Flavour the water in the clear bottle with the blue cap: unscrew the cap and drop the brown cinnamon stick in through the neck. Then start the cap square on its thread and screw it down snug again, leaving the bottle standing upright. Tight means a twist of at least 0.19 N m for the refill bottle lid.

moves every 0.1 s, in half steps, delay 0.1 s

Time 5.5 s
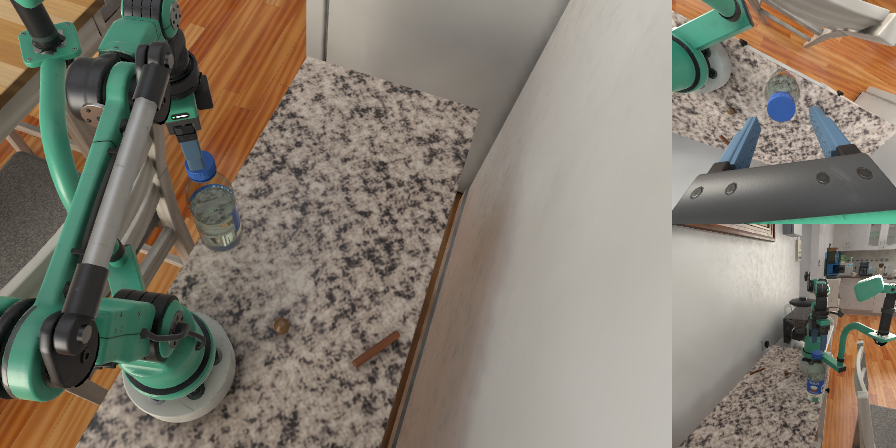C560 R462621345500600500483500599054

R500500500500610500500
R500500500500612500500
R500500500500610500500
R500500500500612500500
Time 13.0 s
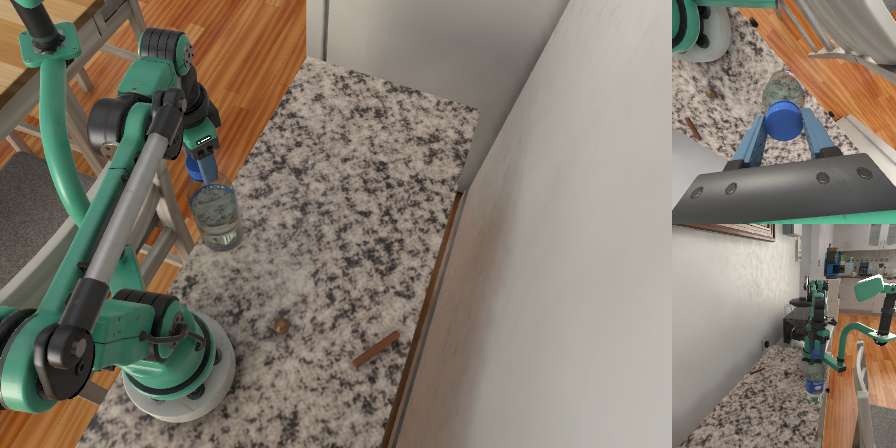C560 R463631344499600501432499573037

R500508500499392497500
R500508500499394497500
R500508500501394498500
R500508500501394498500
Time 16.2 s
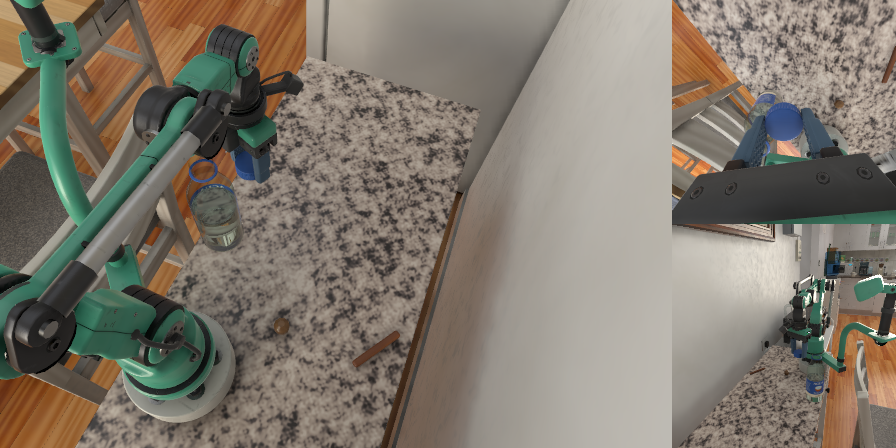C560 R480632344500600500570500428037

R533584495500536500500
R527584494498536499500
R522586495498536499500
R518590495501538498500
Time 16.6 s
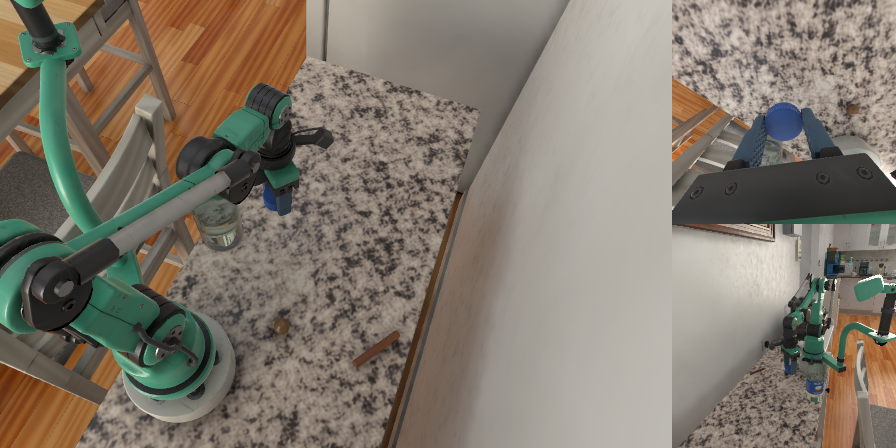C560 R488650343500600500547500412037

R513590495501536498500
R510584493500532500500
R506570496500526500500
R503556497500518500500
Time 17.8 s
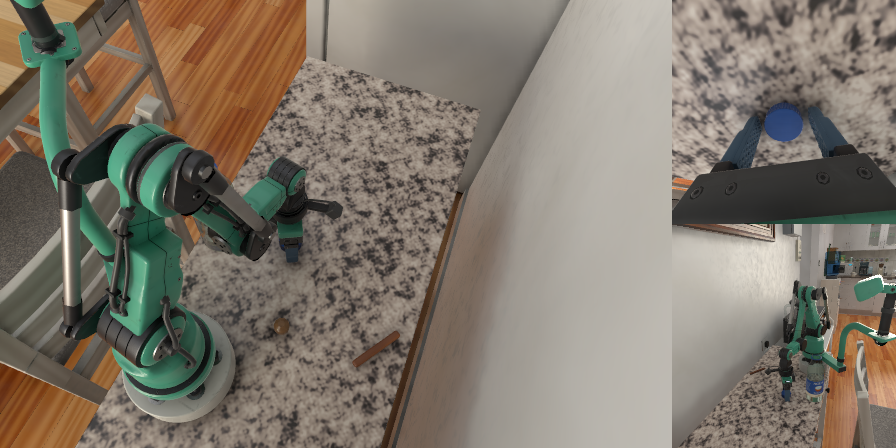C560 R491678342500600500513500401052

hold
R500484500
R500472500
R501476498501504498500
R503482499503512497500
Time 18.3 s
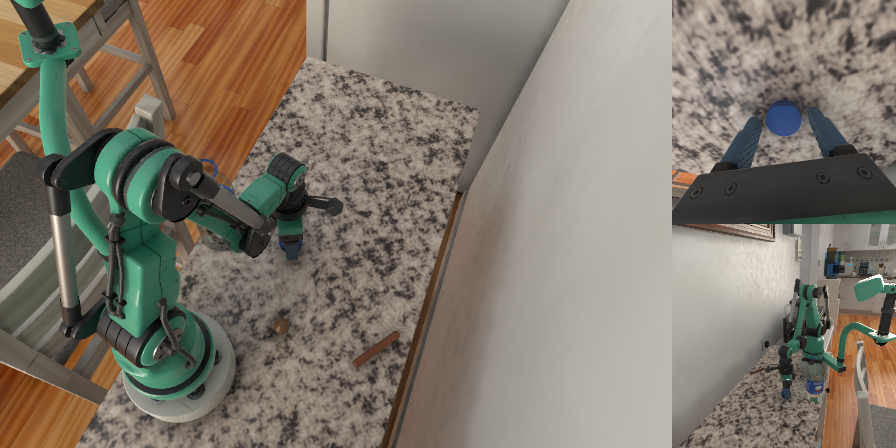C560 R491675342500600500513500401052

R504480495507520494500
R508476492508528492500
R509474489508534492500
R513478486510536493500
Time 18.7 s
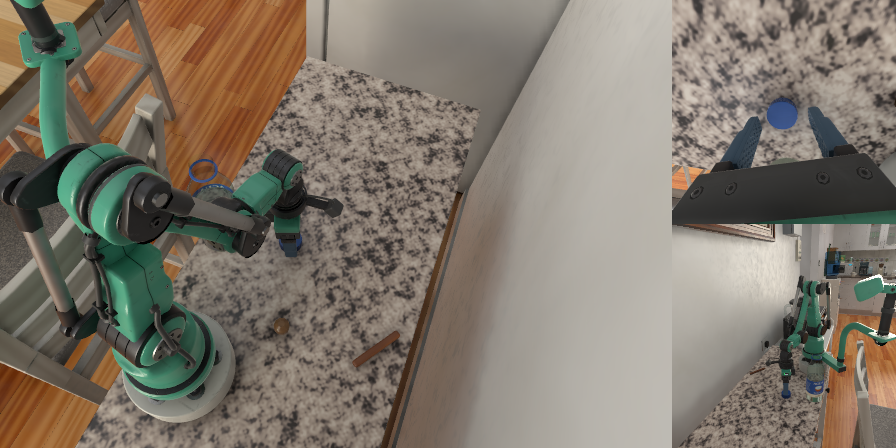C560 R492671340504600504499504400052

R513482480510536493500
R514484478509536495500
R514486478510538498500
R514490478510538498500
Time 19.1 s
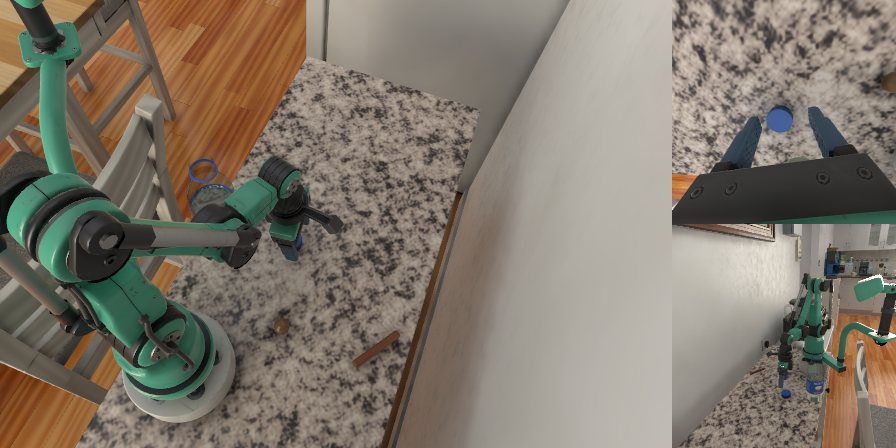C560 R495666337511599509473511405052

R516492479510538498500
R514494478509538500500
R514494478509538500500
R514496478508536501500
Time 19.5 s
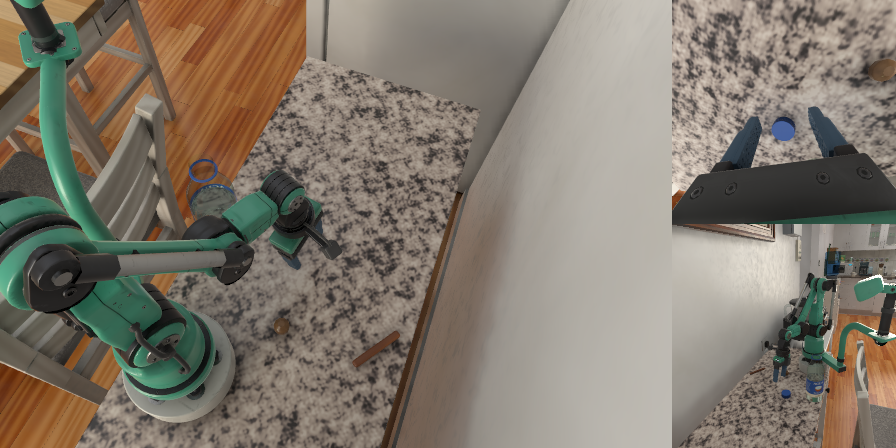C560 R498664332514598512447518418052

R514496478508538501500
R514496478508538501496
R514498478508538501500
R514498478507538503494
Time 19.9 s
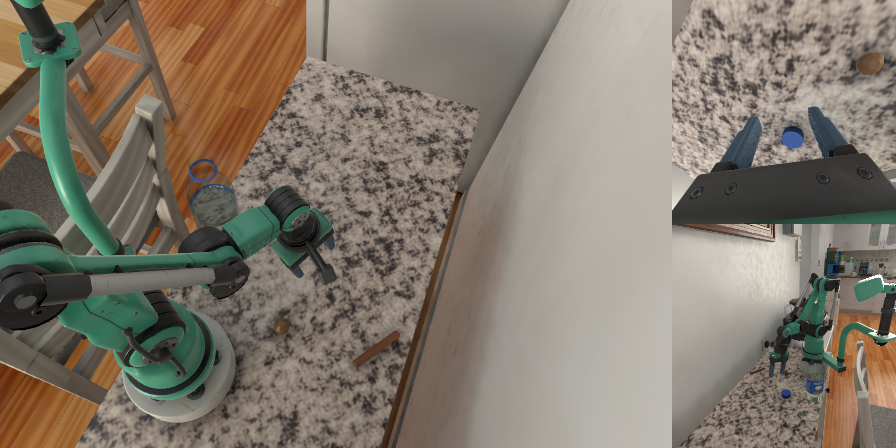C560 R501663327517597514426522437052

R512498477507536503500
R512500477509536504500
R514500478508538506497
R515500476506538505495
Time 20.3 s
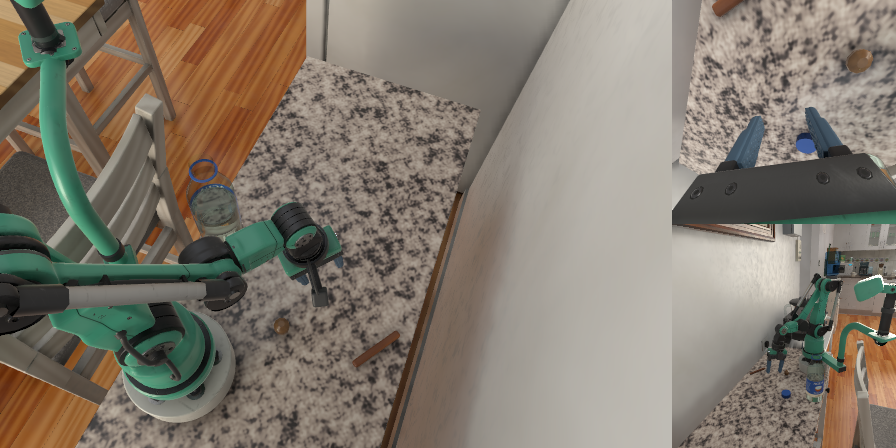C560 R504663322519597515411523462046

R515500476506538505500
R512500477506536505500
R512500477506536505500
R513502475506538505495
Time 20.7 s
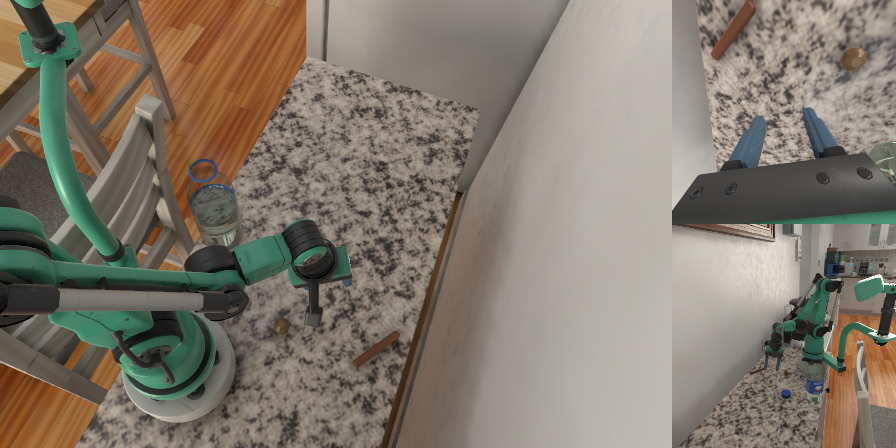C560 R507663317519597515403521490041

R516502474506538507500
R515502476506536507497
R514502473506538507500
R514504473506538507500
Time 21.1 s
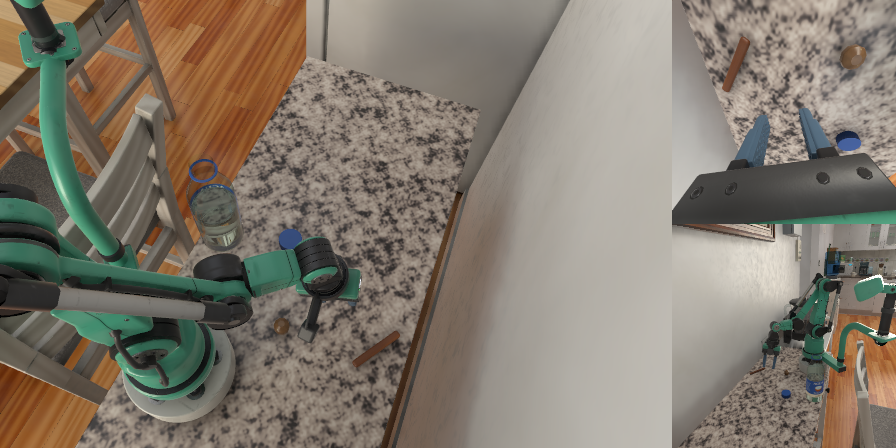C560 R510663312519597515402516515033

R514504473503538508500
R517504472503538508495
R515504472503538508500
R515504472503538508500
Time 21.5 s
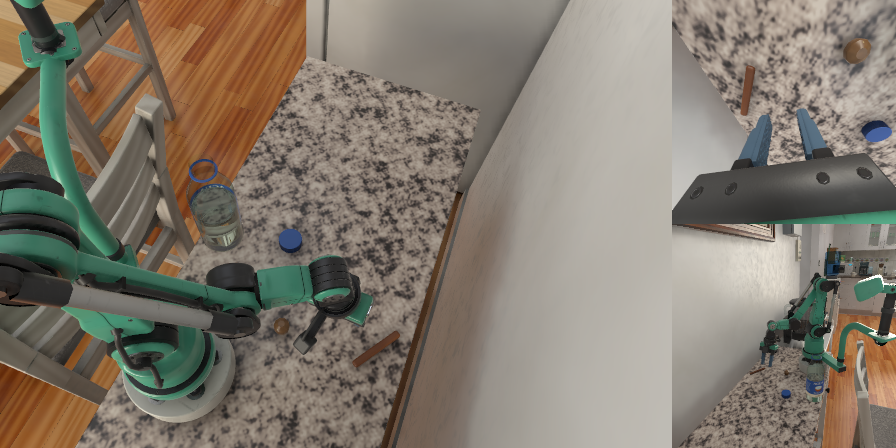C560 R513664306517598513410510542028

R517504471503538508500
R517504471501536507500
R516506470500534509500
R516506470500534509500
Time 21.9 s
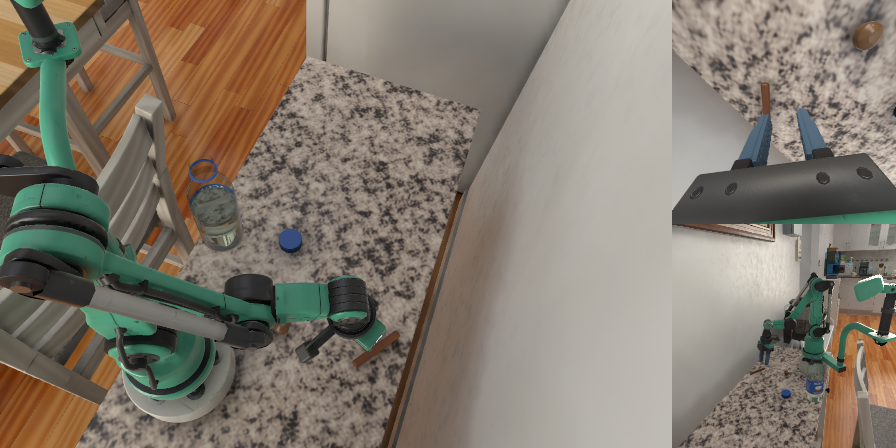C560 R517665300515598511425504566028

R512504477499526506500
R506502485498516504500
R503502493499508502500
hold
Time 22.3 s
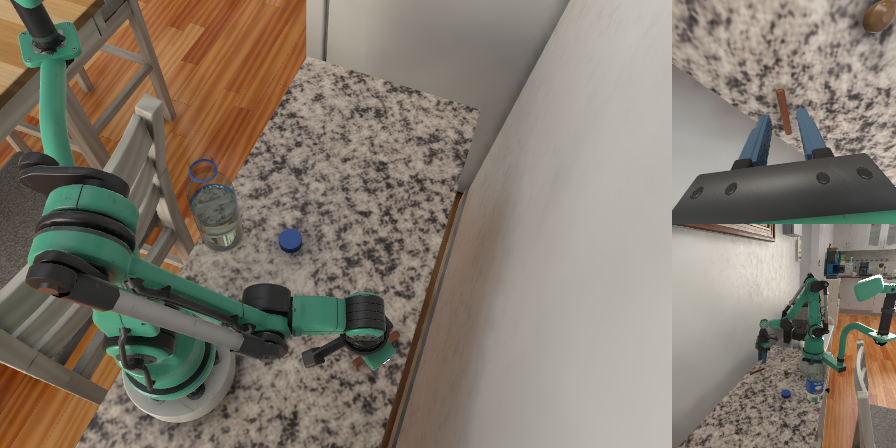C560 R520666294511599508442500581028

hold
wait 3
R502508501
R501520503
R501534503
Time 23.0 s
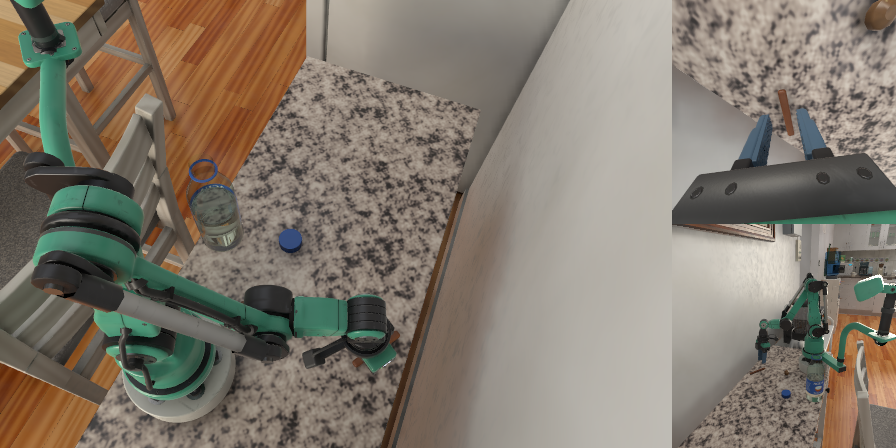C560 R520667294511599508443500582028

R504542502
R504538502500498500500
R502532501
R502522501
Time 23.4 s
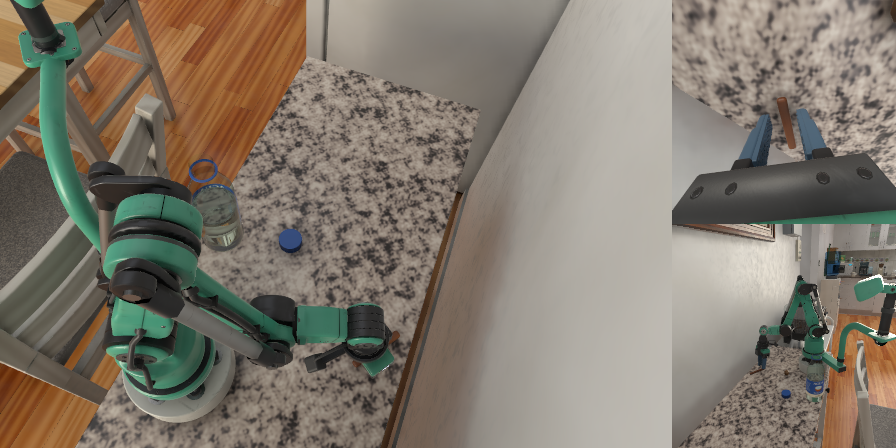C560 R521675294511599508442500582028

R500512500
hold
hold
R500500500500500500473
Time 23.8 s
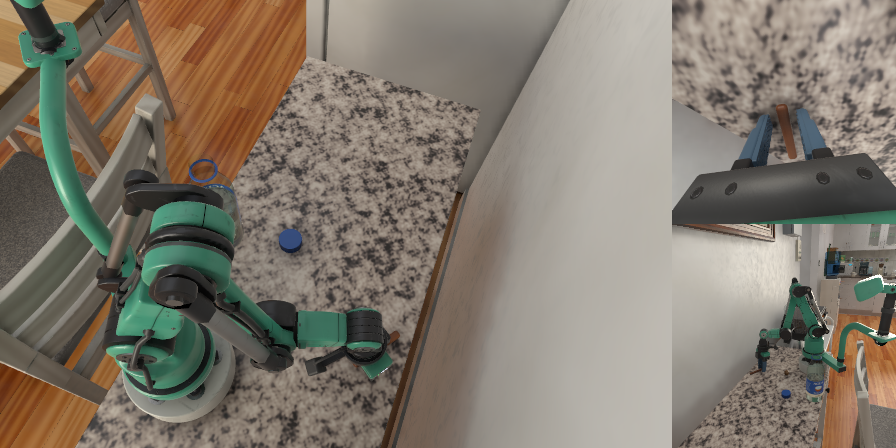C560 R521678295511599508442500581028

hold
hold
hold
hold
hold
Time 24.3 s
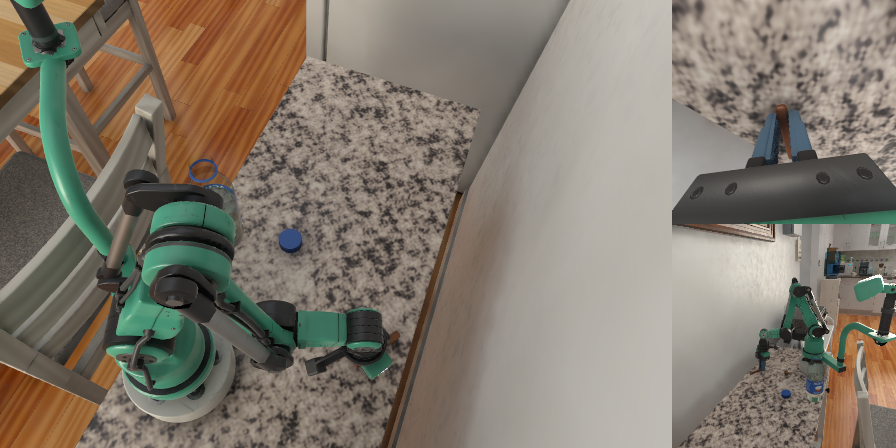C560 R521678295511599508442500581011

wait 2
R498490504501502503500
R496478509502504505500
R489460519506510511500
R482446531510516517500
R475440541510520522500
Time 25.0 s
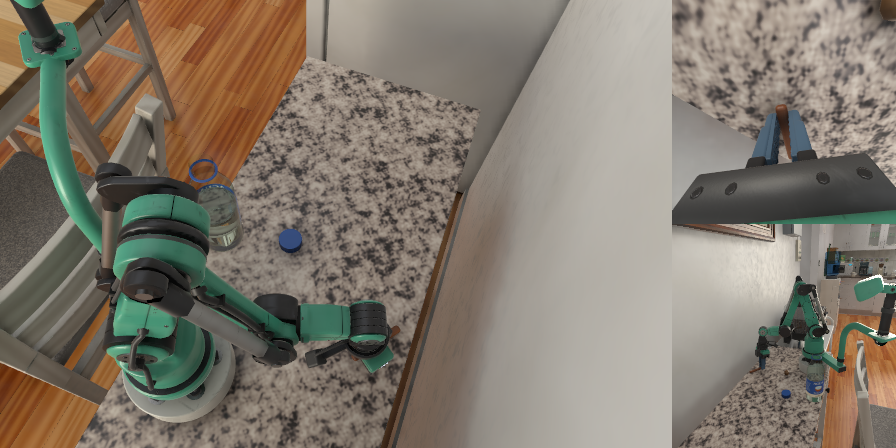C560 R520673297507599510445496584011

R470436548510520526500
R468434552511522529500
R468438552511522529500
R468440552509522528500
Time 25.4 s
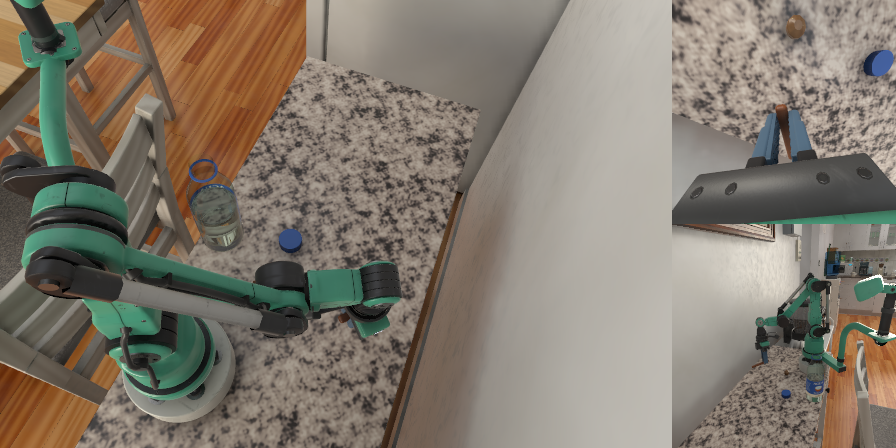C560 R514659307490598517461480590011

R467438551507524529500
R467442549507522529500
R467442549507522529500
R465444548507522529500
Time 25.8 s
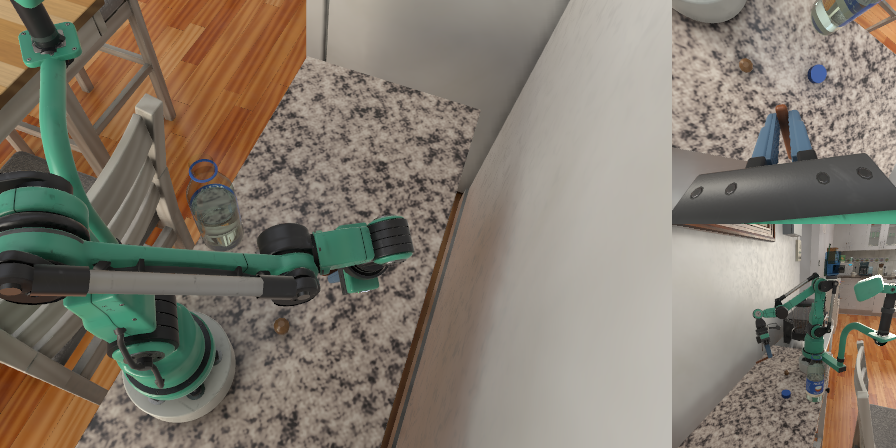C560 R507646317474593525482469593011

R465446544506522531500
R466448542504522530500
R465448544504520530500
R463448543503520532500
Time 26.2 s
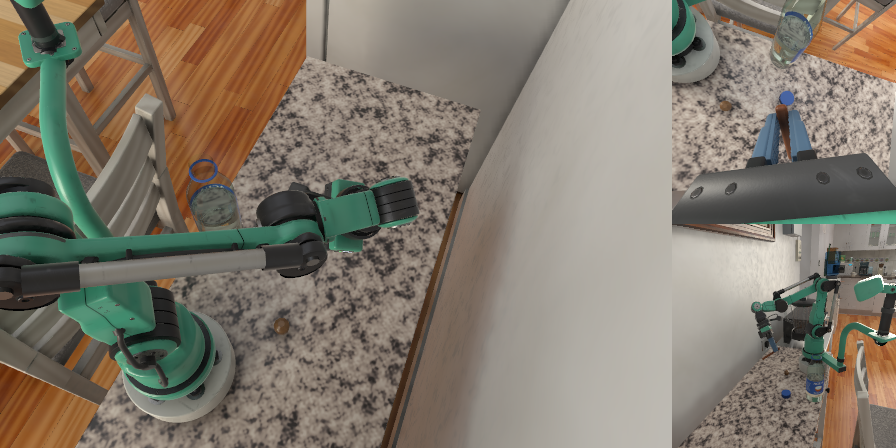C560 R499634327459584534505464593011

R464450541502518534500
R464452537502518534500
R462452536502518534500
R460456535502516534500
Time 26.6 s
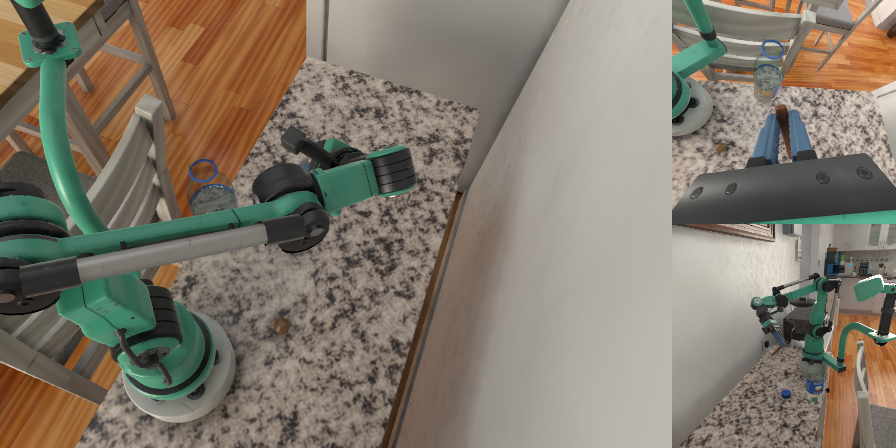C560 R491623336445572542526467591011

R459458532502514534500
R457462527502512534500
R456466524504512535500
R454472519504510535500
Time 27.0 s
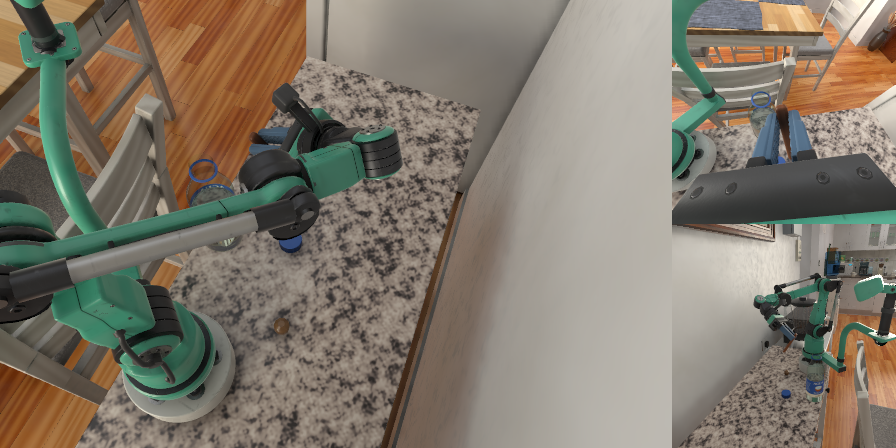C560 R482614343434556550544475586011

R454476515502510536500
R453482508502510536500
R453488501503508537500
R456494496504506535500
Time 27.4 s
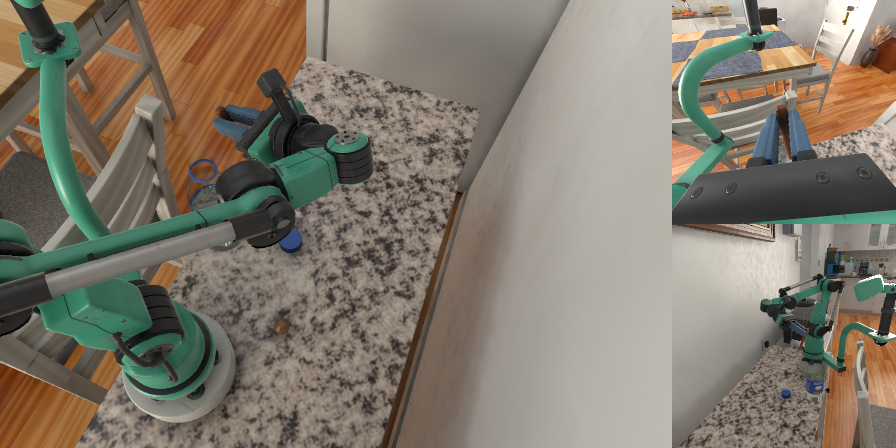C560 R472609346426536557556486582011

R459498493503504532500
R470500493502504525500
R483502495500502515500
R492502499501500507500
